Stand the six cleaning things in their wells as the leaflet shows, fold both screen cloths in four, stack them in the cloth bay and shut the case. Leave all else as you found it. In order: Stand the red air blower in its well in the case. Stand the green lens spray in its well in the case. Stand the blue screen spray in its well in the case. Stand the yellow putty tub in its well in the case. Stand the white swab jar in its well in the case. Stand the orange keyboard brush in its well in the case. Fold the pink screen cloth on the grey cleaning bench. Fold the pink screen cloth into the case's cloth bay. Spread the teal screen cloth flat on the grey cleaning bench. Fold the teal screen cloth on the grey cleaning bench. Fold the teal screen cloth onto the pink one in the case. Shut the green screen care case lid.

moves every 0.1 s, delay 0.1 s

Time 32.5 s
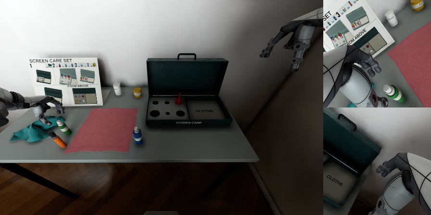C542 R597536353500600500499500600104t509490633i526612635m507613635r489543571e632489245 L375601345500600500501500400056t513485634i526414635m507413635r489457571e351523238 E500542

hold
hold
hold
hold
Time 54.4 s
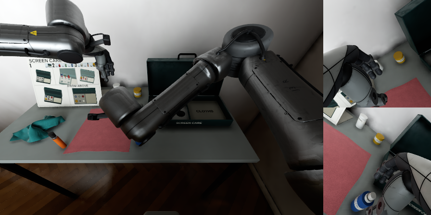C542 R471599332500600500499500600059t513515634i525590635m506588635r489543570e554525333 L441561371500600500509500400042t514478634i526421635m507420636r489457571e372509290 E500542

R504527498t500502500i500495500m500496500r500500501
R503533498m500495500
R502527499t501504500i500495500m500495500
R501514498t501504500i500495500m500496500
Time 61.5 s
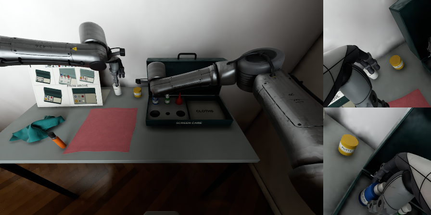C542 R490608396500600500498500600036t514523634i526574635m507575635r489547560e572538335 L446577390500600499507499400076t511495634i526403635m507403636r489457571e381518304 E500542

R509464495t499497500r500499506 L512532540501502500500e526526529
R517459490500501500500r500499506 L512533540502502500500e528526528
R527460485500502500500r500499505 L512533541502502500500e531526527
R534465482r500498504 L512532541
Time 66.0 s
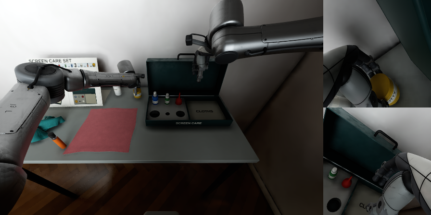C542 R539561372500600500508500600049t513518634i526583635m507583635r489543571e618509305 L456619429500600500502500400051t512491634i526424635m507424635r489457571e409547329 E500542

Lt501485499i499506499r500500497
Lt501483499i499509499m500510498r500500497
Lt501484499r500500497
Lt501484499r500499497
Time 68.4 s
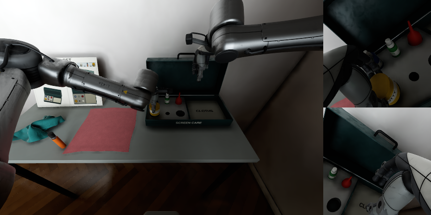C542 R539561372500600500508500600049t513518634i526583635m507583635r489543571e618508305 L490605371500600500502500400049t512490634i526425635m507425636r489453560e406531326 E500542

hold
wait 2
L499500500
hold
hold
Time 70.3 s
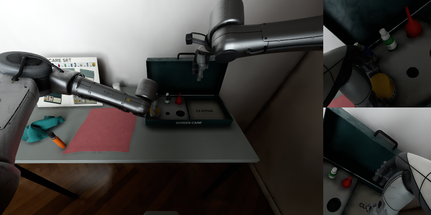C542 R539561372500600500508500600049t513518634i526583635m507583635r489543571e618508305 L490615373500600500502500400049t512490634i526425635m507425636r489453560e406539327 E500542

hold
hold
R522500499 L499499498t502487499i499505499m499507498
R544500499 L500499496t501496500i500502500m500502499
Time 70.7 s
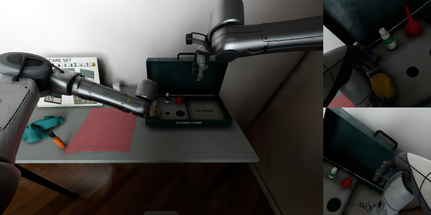C542 R539561372500600500507500600049t513518634i526583635m507583635r489543571e618508305 L490615374500600500502500400049t512490634i526425635m507425636r489453560e406539327 E500542

R558499498e534507467 L501498495t500501500i500499500m500499500
R558498498e531506466 L501498495
R556499499e527507467 L499499495t500501500
R551500499 L498498496t500501500i500500499m500501500
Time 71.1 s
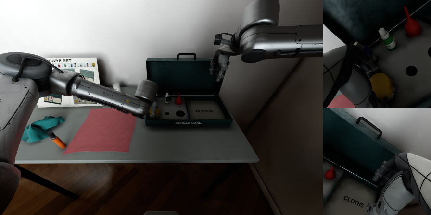C542 R562561372500600500507500600049t513518634i526583635m507583635r489543571e630511293 L490615372500600500502500400053t512491634i526422636m507422636r489453560e405539327 E500542

R532499499 L495489500t499503500i500499500m500499500
R511498498 L490480505t499505500i499493500m500494499r500501503e493483495
L476479516500498500500t499507500i499485500m500486499r500503507
L462485526500496500500t499508500i500484500m500484499r500503507
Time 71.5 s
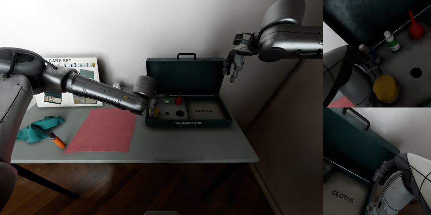C542 R574561373500600500507500600049t513518634i526583635m507583635r489543571e637513284 L487610374500600500502500400061t511495634i526417636m507417636r489454562e404536326 E500542

R498499500 L456491531500496500500t499504500i500490500r500502506
L455493532500496500500t500501500r500501504
L456493532500496500500t500498500r500500503e484496490
L456493532501496500500t500497500
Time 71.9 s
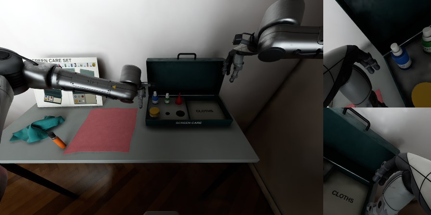C542 R574561373500600500508500600049t513518634i526583635m507583635r489543571e637513284 L470607387500600499508499400080t510500634i525404636m507404635r489457570e395533320 E500542

L456493532501495500500t501497500
L456495532501495500500t501497500
L457495533501496500500t501497500
L458495534501497500500e498501499
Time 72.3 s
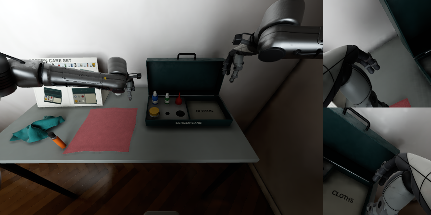C542 R574561373500600500508500600049t513518634i526583635m507583635r489543571e637513284 L451604400500600499514499401076t511496634i525404636m507404635r489456571e389533317 E500542

L460495536501498500500e503500502
L461496538501498500500
L462498539
L464498540501499501500
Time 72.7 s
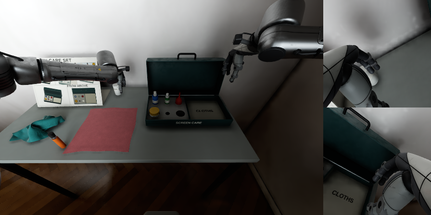C542 R574561373500600500508500600049t513518634i526583635m507583635r489543571e637513284 L434603416501600499517499402075t511495634i525404636m507404635r489456571e389533317 E500542

L465499540501499501500
L468501537
L476506528501499500500
L485511517
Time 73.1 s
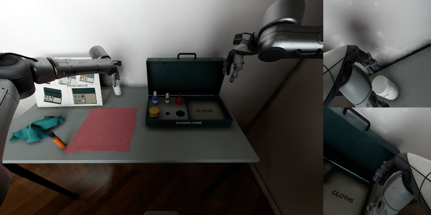C542 R574561373500600500508500600049t513518634i526583635m507583635r489543571e637513284 L420603432501600499518499402075t511495634i525404636m507404635r489456571e395538321 E500542

L493508507
hold
hold
L501500498
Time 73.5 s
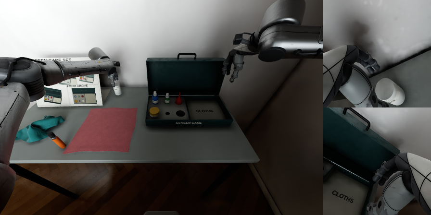C542 R574561373500600500508500600049t513518634i526583635m507583635r489543571e637513284 L417606435501600500519500402075t511495634i525404636m507404635r489456571e399541324 E500542

hold
hold
hold
R499500499 L501499498
hold
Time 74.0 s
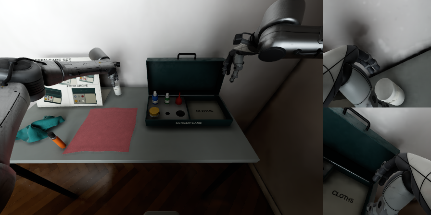C542 R574561373500600500508500600049t513518634i526583635m507583635r489543571e637513284 L418606435500600500519500402075t511495634i525404636m507404635r489456571e399542324 E500542

hold
hold
L501506496t501497500i500502500m500504500
L501512495t501495500i500504500m500505500e502506501
L500517495m500505500e503507502
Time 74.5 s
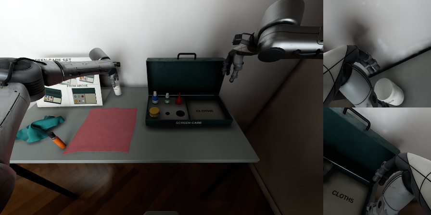C542 R574561373500600500508500600049t513518634i526583635m507583635r489543571e637513284 L418607435500600500519500402074t511494634i525404636m507404635r489456571e399542324 E500542

L500515497t501495500i500504500m500505500
L500510498t501496500i500504500m500505500
R500499499 L500503499t501496500i500504500m500505500
Lt501496500i500504500m500505500
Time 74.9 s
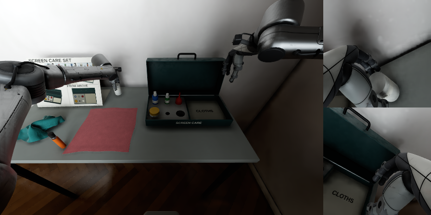C542 R574561373500600500508500600049t513518634i526583635m507583635r489543571e637513284 L418614434500600500519500402062t512488634i525409636m507411635r489456571e399544324 E500542

Lt501496500i500505500m500505500
Lt501496500i500505500m500505500
Lt501496500i500505500m500505500
Lt501496500i500505500m500505500
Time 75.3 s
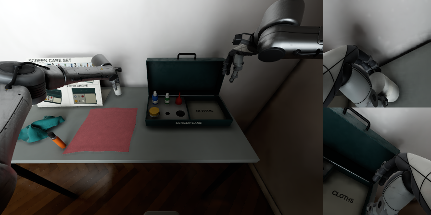C542 R574561373500600500508500600049t513518634i526583635m507583635r489543571e637513284 L418614434500600500519500402051t513483634i525415636m507418635r489456571e399544324 E500542

Lt501496500i500505500m500505500
Lt500501500i500506500m499500500
Li500506500m500499500
Lt500499500i500501500m500501500
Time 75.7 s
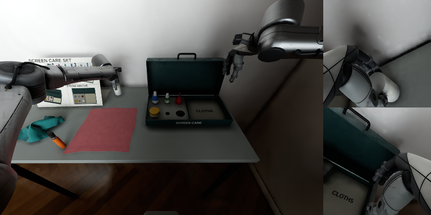C542 R574561373500600500508500600049t513518634i526583635m507583635r489543571e637513284 L418614434500600500519500402045t513482634i525421636m507421636r489456571e399544324 E500542

Lt501492499i500502499m500504499
Lt501486498i500504498m500507498r500500497
Lt501484498i499507499m500507498
Lt501485498i499507499m500507498r500500497
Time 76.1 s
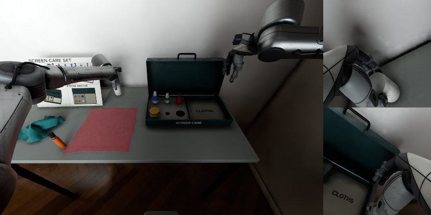C542 R574561373500600500508500600049t513518634i526583635m507583635r489543571e637513284 L418614434500600500519500402043t513481634i526422635m507422635r489456570e399544324 E500542

Lt501485498m500508498r500500497
Lt501486498r500500497
Lt501486498r500499497
Lt501486498r500499497
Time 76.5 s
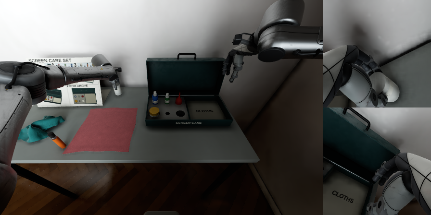C542 R574561373500600500508500600049t513518634i526583635m507583635r489543571e637513284 L418614434500600500519500402042t514480634i526423636m507422635r489456566e399544324 E500542

Lt501485498r500499497
Lt501485498r500499497
L499498498t501485498
Lt501486498r500499498
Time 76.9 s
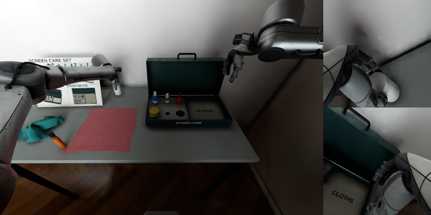C542 R574561373500600500508500600049t513518634i526583635m507583635r489543571e637513284 L418614434500600500519500402042t514480634i526423636m507422635r489455562e399544324 E500542

Lt501486498r500499499
Lt501485497
Lt501485497
L502493496t501485497
L506482493t501486498
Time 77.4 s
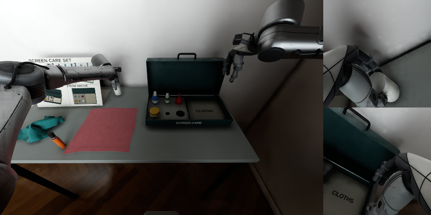C542 R574561373500600500508500600049t513518634i526583635m507583635r489543571e637513284 L418613434500600500519500402042t514480634i526423636m507422635r489454560e399544324 E500542

L516475485500502500500t501486498
L529477473500503500500t501486498
L538483465500504500500t501485498
L541486462500505500500t501485498e491483492
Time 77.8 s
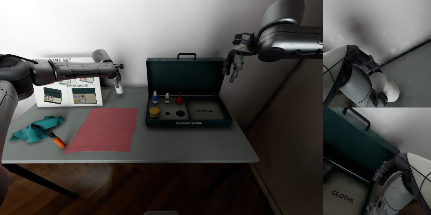C542 R574561373500600500508500600049t513518634i526583635m507583635r489543571e637513284 L427605427500600500516500401042t513480634i526423636m507422635r489454560e394538321 E500542

L542488462499505500500t501485498
L543488462499504500500t501485497
L543489462499504499500t501485497
L542488461499505499500t501485497
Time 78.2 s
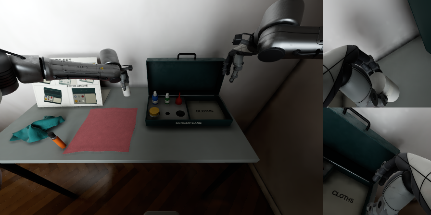C542 R574561373500600500508500600049t513518634i526583635m507583635r489543571e637513284 L444600412500600501510501401042t514480634i526423636m507422635r489454560e391532317 E500542

L542488461499505500500t501486498e506488501
L542488462499505500500t501486498
L543488462499505500500t501486498
L543488462499505500500t501485497
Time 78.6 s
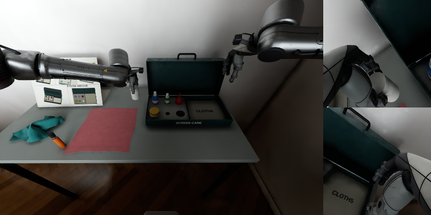C542 R574561373500600500508500600049t513518634i526583635m507583635r489543571e637513284 L462596397500600501503501400042t513480634i526423636m507422635r489454560e391527317 E500542

L544489463499504500500t501485497
L545491465499503499500t501485498e523490510
L548492470499502499500t501486498
L551493475499502500500t501486498
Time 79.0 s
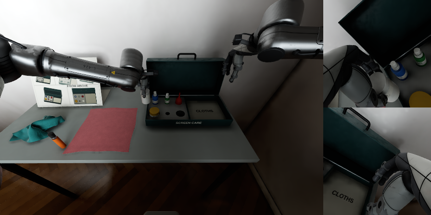C542 R574561373500600500508500600049t513518634i526583635m507583635r489543571e637513284 L480591383500600501498501400042t514480634i526423636m507422635r489454560e397523319 E500542

L554496481t501485497
L555499486499499500500t501485497e549499518
L555500488500498500500t501485497e553499516
L555499489500498500500t501486498e554500513
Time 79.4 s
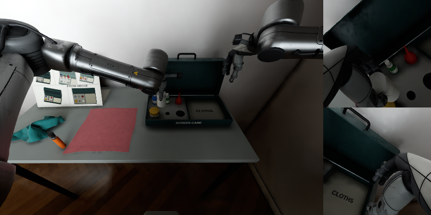C542 R574561373500600500508500600049t513518634i526583635m507583635r489543571e637513284 L503591376500600499498499400042t514480634i526423636m507422635r489454560e414522326 E500542

L553503490500498499500t501486498i499508498e552505511
L549509491501498499500t501486498e551510509
L536517493t501485498
L518522496t501485498i499507499m500507498
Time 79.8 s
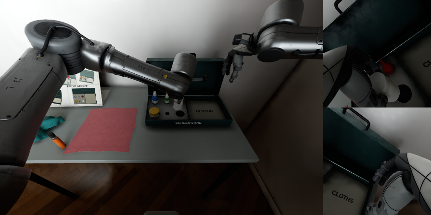C542 R574561373500600500508500600049t513518634i526583635m507583635r489543571e637513284 L524593373500600500501500400042t513481634i526423635m507422635r489454560e435523331 E500542

L504519498t501485497
L498510498500500499500t501485497
Lt501485497
Lt501485497
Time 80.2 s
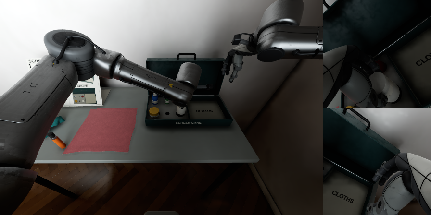C542 R574561373500600500508500600049t513518634i526583635m507583635r489543571e637513284 L527600372500600500501500400042t513481634i526423636m507422635r489454560e440528333 E500542

Lt501485498
L499500500t501485498
L499502500t501485498
L499505499t501485497
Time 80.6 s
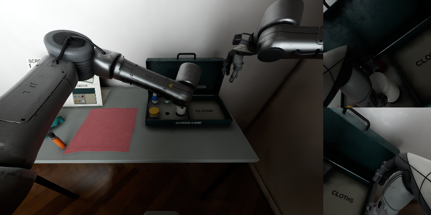C542 R574561373500600500508500600049t513518634i526583635m507583635r489543571e637513284 L527600372500600500501500400042t513481634i526423636m507422635r489454560e440528333 E500542

L499507499t501485497
L499509499t501485497
L499511499t501485497
L499512499t501485498
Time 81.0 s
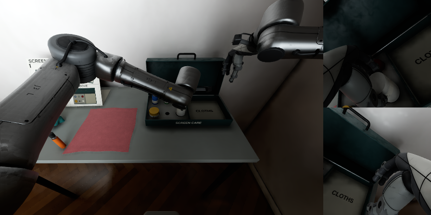C542 R574561373500600500508500600049t513518634i526583635m507583635r489543571e637513284 L527604372500600500501500400042t513481634i526423636m507422635r489454560e440530333 E500542

L499512499t501485498e504506501
L499511499t501485498e504506501
L499508499t501485497
L499506499t501485497
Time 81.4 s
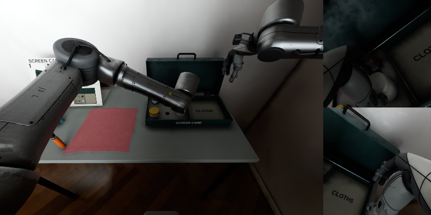C542 R574561373500600500508500600049t513518634i526583635m507583635r489543571e637513284 L527609372500600500501500400042t513481634i526423636m507422635r489454560e441533334 E500542

Lt501485497
Lt501485498
Lt501485498
Lt501485498
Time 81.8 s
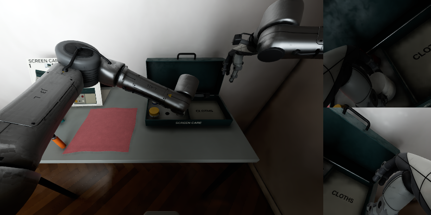C542 R574561373500600500508500600049t513518634i526583635m507583635r489543571e637513284 L527610372500600500501500400042t513481634i526423636m507422635r489454560e441534334 E500542

Lt501485497
Lt501485497
L498499499t501485497
Lt501485497
L498499499t501485498
Lt501485498
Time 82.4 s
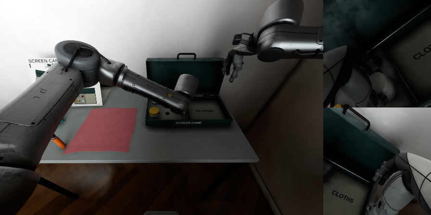C542 R574561373500600500508500600049t513518634i526583635m507583635r489543571e637513284 L527610372500600500501500400042t514481634i526423636m507422635r489454560e441534334 E500542

Lt501485498
Lt501489499i499505499m500505499
Lt500496500i500502500m500502500
L499498499t500500499i500499500m500499500
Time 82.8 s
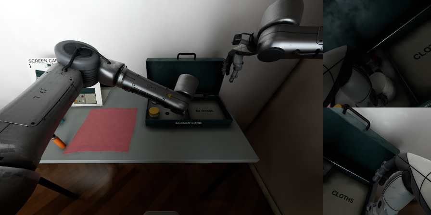C542 R574561373500600500508500600049t513518634i526583635m507583635r489543571e637513284 L527610372500600500501500400042t513481634i526423636m507422636r489454560e441534334 E500542

Lt500500499
Lt500501500i500499500
Li500499500m500499500
Lt500503500i500497500m500497500
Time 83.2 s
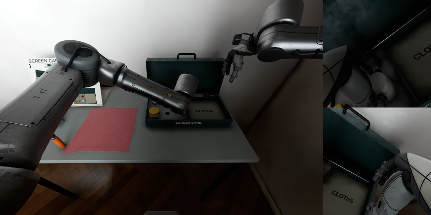C542 R574561373500600500508500600049t513518634i526583635m507583635r489543571e637513284 L527610372500600500501500400046t513483634i526421636m507421636r489454560e441534334 E500542

Lt499505500i500492500m500492500r500501503
Lt499506500i500490500m500491500r500501506
Lt499503500r500501506
Lt500501500i500497500r500501506
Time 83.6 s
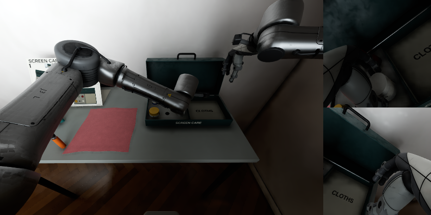C542 R574561373500600500508500600049t513518634i526583635m507583635r489543571e637513284 L527610373500600500501500400060t512488634i526412636m507412636r489455565e441534334 E500542

Lt500499500r500502505
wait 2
Lr500500501
hold
L498497499
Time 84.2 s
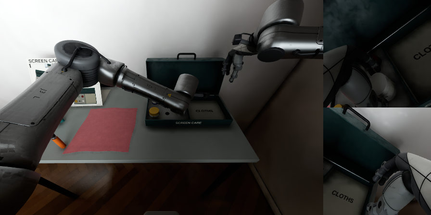C542 R574561373500600500508500600049t513518634i526583635m507583635r489543571e637513284 L527610373500600500501500400061t512488634i526411636m507411636r489457571e441534334 E500542

L495487498500501500500
L488478497500503500500
L471479494500509500500
L454486492500514500500e444487491
